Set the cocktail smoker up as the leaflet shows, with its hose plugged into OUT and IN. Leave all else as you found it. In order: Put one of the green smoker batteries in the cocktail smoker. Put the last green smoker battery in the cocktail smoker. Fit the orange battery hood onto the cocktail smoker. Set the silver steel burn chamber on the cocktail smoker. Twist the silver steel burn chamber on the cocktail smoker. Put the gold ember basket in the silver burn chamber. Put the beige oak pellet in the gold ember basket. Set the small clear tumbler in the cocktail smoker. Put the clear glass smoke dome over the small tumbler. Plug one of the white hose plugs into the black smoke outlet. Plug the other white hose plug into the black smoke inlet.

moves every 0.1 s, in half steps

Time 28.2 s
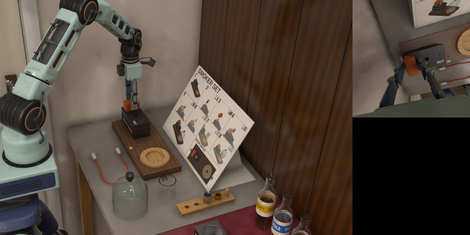C534 R465780693500600500539500408045e431656631

R503456495500484500500
R507460490500454500500
R516470475500434500500
R528478459498430501500
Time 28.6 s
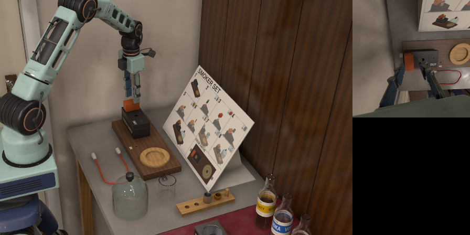C534 R467771690500600500564500423045e432651625

R541488439498430501500
R553494423498430501500
R557500414498434501500
R560506411498440501500
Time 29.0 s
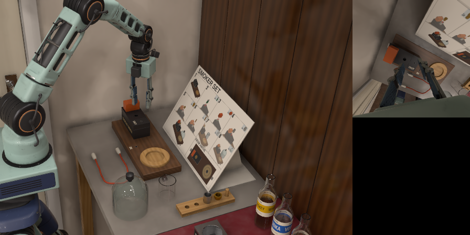C534 R477769674500600500594500466045e439647614

R562510410499448502500
R562512408498452501500
R562514408500456500500
R560516411500460500500
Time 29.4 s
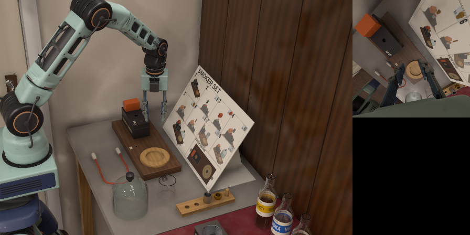C534 R490771654500600501600500502045e446646601

R562518408498462501500
R560518409498464501500
R562518408498464501500
R562520408498466501500
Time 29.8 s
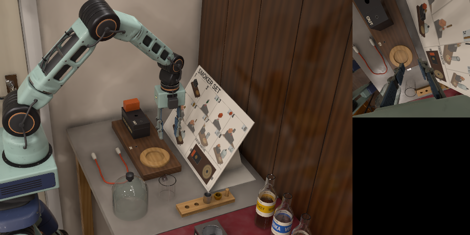C534 R503775634499600500595501530045e453648590

R562522408498464501500
R562522408500460500500
R562522408499458498500
R558522411499456498500
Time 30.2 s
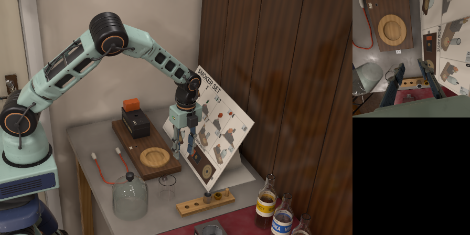C534 R516780614499600500582500557045e460653577

R558524411498450501500
R560528411498444501500
R555530416500438500500
R551532423500432500500
